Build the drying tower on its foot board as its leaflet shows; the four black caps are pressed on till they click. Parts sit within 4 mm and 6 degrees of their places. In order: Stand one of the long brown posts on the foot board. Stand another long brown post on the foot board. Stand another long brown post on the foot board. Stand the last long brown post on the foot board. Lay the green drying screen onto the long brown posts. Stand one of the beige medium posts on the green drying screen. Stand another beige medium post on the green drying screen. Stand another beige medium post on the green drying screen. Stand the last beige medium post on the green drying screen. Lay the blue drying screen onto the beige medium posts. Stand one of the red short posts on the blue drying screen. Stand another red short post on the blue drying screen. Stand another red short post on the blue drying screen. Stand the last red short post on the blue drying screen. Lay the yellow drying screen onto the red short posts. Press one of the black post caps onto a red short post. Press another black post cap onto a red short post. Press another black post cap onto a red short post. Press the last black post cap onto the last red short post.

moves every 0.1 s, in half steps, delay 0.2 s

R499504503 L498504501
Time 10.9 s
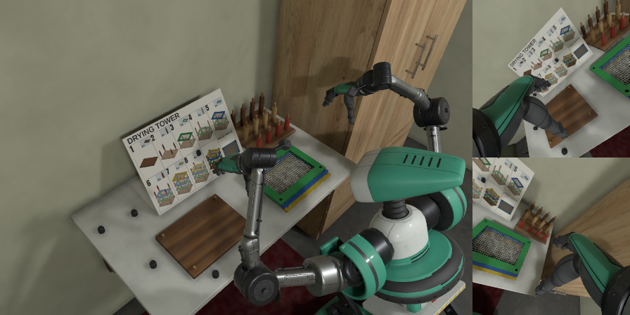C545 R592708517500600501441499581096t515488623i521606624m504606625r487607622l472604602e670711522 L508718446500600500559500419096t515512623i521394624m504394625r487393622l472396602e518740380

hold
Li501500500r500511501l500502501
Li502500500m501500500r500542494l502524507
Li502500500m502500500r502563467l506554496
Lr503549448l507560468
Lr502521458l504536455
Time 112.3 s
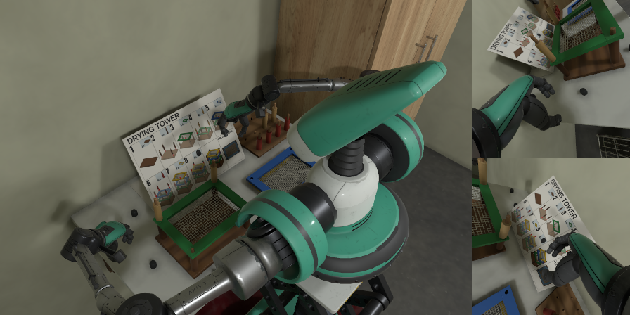C545 R505728512498600500401498514036t515522624i524572625m506572625r490540566l478539559e614684516 L423753410500600507466506406048t514484624i523422625m506422625r490460566l478461559e465683325

R551520595
R551520595501502499500
R550520597
R551522595
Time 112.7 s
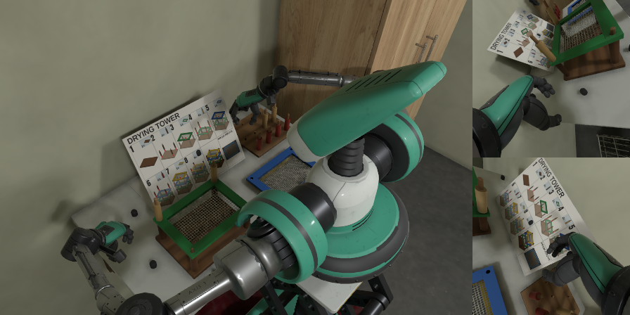C545 R515733533498600500401498514036t515522624i524572625m506572625r490540566l478539559e623684514 L423753410500600506466506406048t514484624i523422625m506422625r490460566l478461559e465683325

R551520598
R553522597
R550520597501500499500e485500505
R551522595e476502508
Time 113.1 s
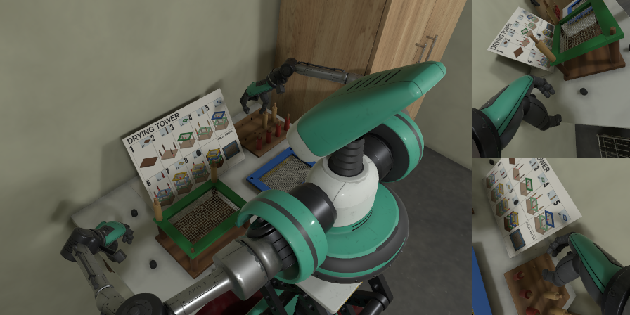C545 R525737553499600500401499515036t515522624i524572625m506572625r490540566l478539559e625685513 L423753410500600506466506406048t514484624i523422625m506422625r490460566l478461559e465683325

R547528588e471506508
R542538576
R526542551501500499500
R514544526
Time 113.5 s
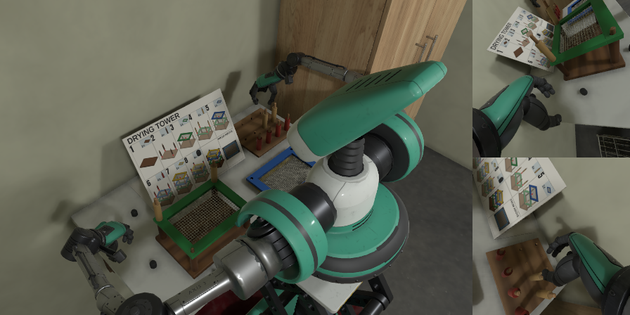C545 R534741571500600500401500515036t515522624i524572625m506572625r490540566l478539559e620686514 L423753410500600506466506406048t514484624i523422625m506422625r490460566l478461559e465683325

R505530507
hold
R500502500
hold
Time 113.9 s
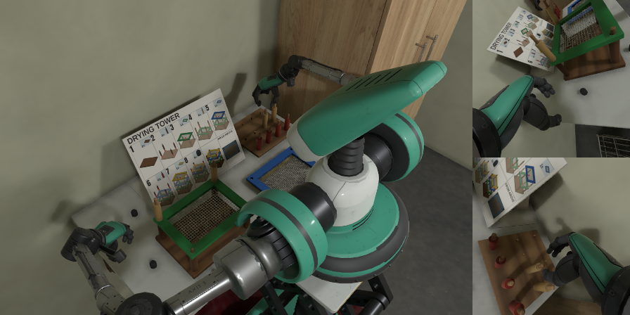C545 R537749578500600500401500514036t515522624i524572625m506572625r490540566l478539559e616689515 L423753410500600506466506406048t514484624i523422625m506422625r490460566l478461559e465683325

hold
R503518500
R507534498
R507550498
R504558498
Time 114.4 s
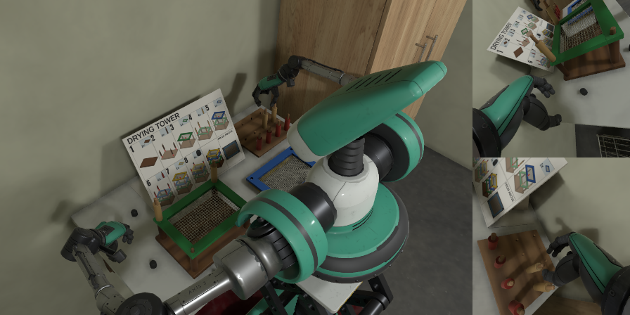C545 R537749578500600500401500515036t515522624i524572625m506572625r490540566l478539559e615690515 L423753410500600506466506406048t514484624i523422625m506422625r490460566l478461559e465683325

R501562499
R501560501
R500552500
R500542500
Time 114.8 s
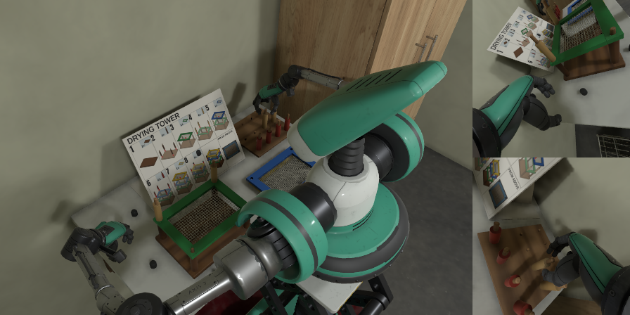C545 R538761578500600500401500515036t515522624i524572625m506572625r490540566l478539559e614694514 L423753410500600506466506406048t514484624i523422625m506422625r490460566l478461559e465683325

R500524500
hold
R500502500
hold
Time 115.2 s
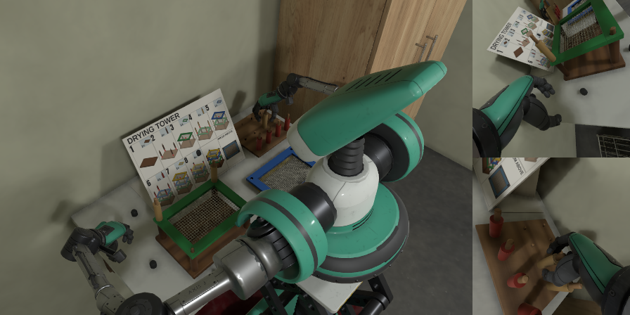C545 R538769578500600500401500514036t515522624i524572625m506572625r490540566l478539559e610698513 L423753410500600506466506406048t514484624i523422625m506422625r490460566l478461559e465683325

Rt500501500i500498500m500498500
Rt500507500i500492500m500492500
Rt500511500i500489500m500489500
Ri500490500m500490500
Rt500502500i500495500m500496500
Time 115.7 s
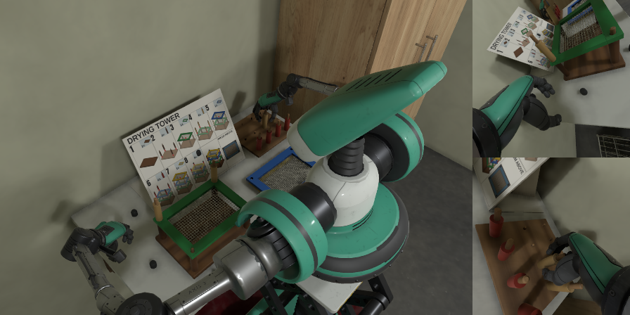C545 R538769578500600500401500514027t515526624i524567625m506567625r490540566l478539559e610698513 L423753410500600506466506406048t514484624i523422625m506422625r490460566l478461559e465683325

Ri499500500m500500499
Rt501506498i499498499m500498499r500500499l501500499
Rt502513496i499495498m500495498r500500497l501501497
R501498499t502514496i499494498m500494498
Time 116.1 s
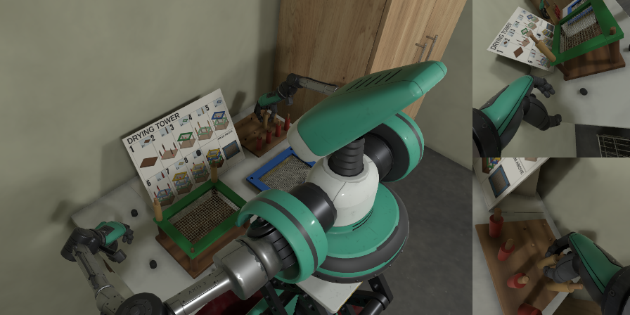C545 R538769578500600500401500514018t515529624i523562625m506562625r490540566l478539559e610698513 L423753410500600506466506406048t514484624i523422625m506422625r490460566l478461559e465683325

R500480497i499493498m500493498r500500497l501500497
R498460493r500500497l500500498e524472506
R490442472r500500497l500500498
R480436447499498501500t501513496r500500497l500500498
